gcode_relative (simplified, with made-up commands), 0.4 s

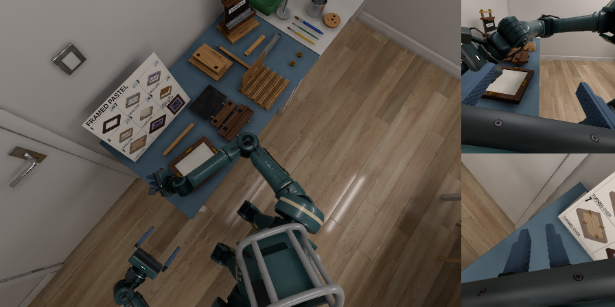R 609 -8 121, 76 26 -60, 63 -52 58, 22. L 399 134 225, -6 -100 -7, -98 8 -20, 110. Base. Camera 250 -77 1154, 13 -20 -97, -84 -55 0

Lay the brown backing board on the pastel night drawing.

T1 G91 G1 X-21.1 Y-95.1 Z2.0 A5.0 B0.4 C-6.6 S74.2
